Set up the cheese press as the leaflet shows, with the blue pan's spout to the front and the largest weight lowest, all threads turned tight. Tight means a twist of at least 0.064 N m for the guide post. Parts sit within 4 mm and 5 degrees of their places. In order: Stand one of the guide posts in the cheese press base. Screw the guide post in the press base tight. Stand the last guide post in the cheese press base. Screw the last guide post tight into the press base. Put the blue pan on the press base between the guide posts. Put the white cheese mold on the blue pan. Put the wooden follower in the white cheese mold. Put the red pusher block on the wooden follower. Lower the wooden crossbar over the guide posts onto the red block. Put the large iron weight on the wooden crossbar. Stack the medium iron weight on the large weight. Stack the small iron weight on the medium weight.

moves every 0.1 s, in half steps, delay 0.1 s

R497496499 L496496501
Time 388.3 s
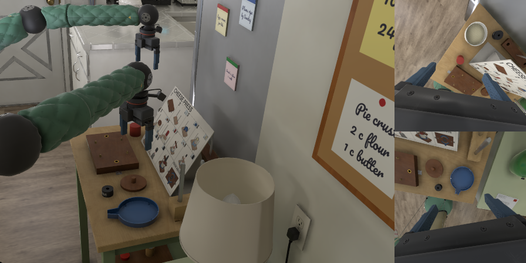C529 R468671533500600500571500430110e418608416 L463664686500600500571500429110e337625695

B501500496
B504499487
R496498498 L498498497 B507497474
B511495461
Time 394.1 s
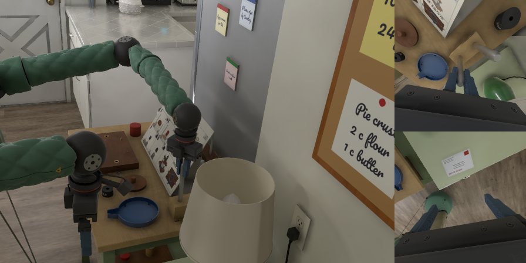C529 R453671427500600500515500401110e344608363 L508703535500600500584500445015e445635646

hold
L497494502
L497474502e503492486
L497450502e500480486
L498426501e497472485
L493418505500498500500e497470485
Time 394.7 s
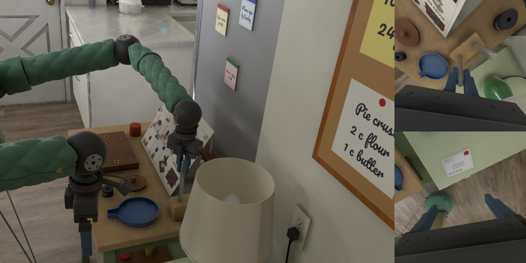C529 R454671427500600500515500401110e343608363 L508697535500600500584500445015e444630645

L476416521500484500500e487464509
L456418542500466500500e477458533
L436448566500448500500e465464563
L421472583500434500500e456468581
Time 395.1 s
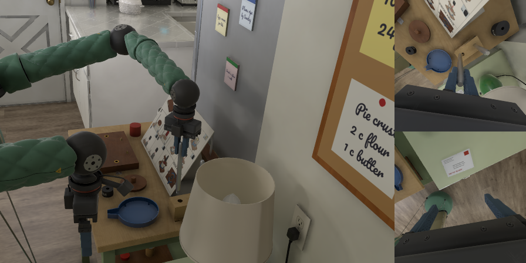C529 R454671427500600500515500401110e344608364 L502681541500600500592500460015e438621654

L413494592498428501500e451476587
L410500591498426501500
L409502590500426500500
L412502587501428502500
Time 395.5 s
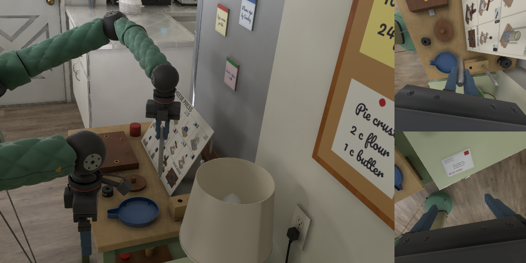C529 R453671427500600500515500401110e343608363 L484680559501600499599499511015e425615675

R497498499 L410504588501426502500e435482579
L412506590500426500500e430484578
L410508591500426500500e425488581
L412510590498426501500e422496578
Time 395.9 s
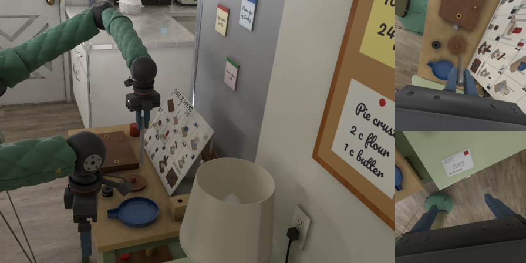C529 R454672427500600500515500401110e344608363 L465682578501600500580499560015e408611693

L413514589500428500500e422500573
L414522586501430502500e421508572
L430530570501442502500e439514556
L449540552500458500500e460520540
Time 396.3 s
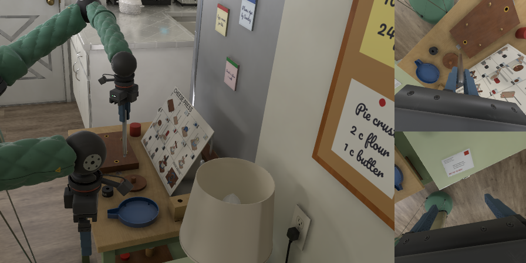C529 R453671427500600500515500401110e344608363 L448686595500600500540500592015e391612709

L473540528500476500500e486520519
L490536510e505518504
L497520502
L498502501
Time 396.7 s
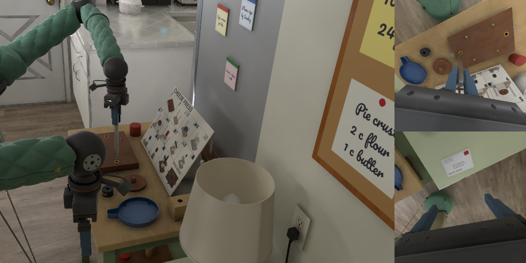C529 R454672427500600500515500401110e344608363 L443695600500600500526500597015e389615712

hold
hold
L497496502
L497500502
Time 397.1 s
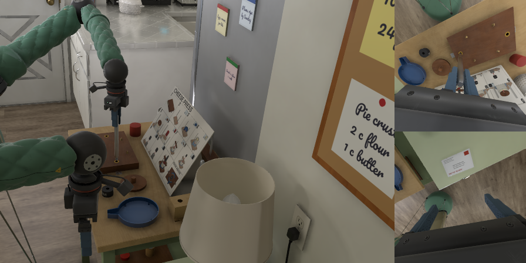C529 R453671427500600500515500401110e344608363 L443695600500600500526500597015e389615712

L497506502
L497506502
L497506502
L498506501
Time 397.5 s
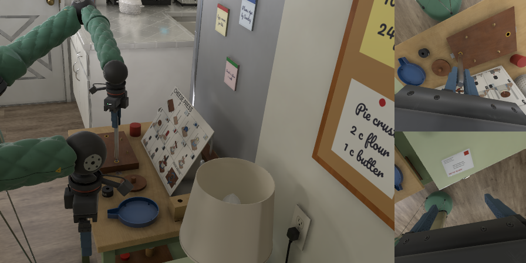C529 R454671427500600500515500401110e344608363 L443696600500600500526500596015e389616712

L498506501
L498506501
L497506502
L497506502
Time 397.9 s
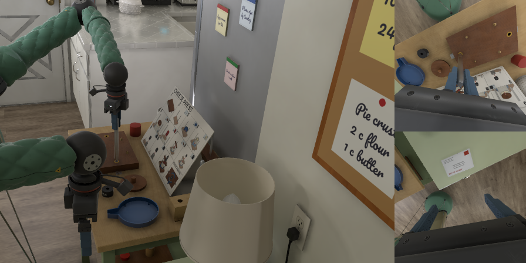C529 R453671427500600500515500401110e344608363 L443699600500600500526500596015e390617712

L497506502
L498506501
L498496501
hold
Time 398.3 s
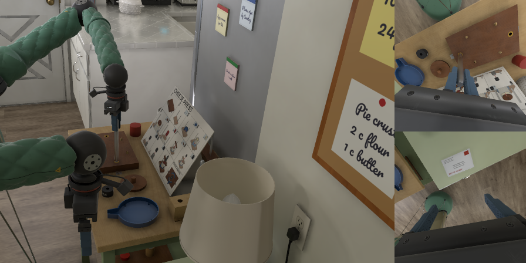C529 R453671427500600500515500401110e344608363 L443700600500600500526500596015e390618712

hold
hold
hold
hold
L498496501501544502500
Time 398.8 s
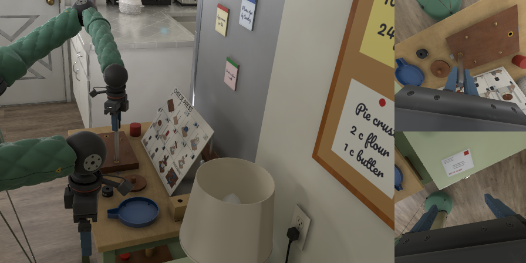C529 R453671427500600500515500401110e344608363 L443700600500600500526500596015e390618712

L498496501501586502500e513520501
L498496501500604500500
L498496501500608500500e512520499
L498496501500608500500
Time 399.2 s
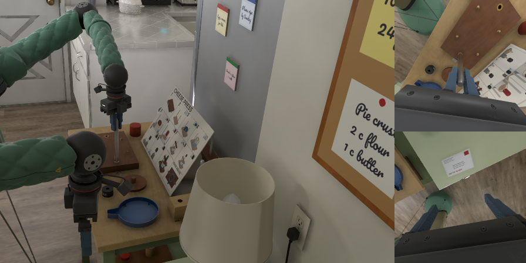C529 R454671427500600500515500401110e344608363 L443700600500600500581500558015e391622713

L498496501500608500500e510520500
L498496501500610500500
L498496501500606500500e510520500
L498496501500608500500
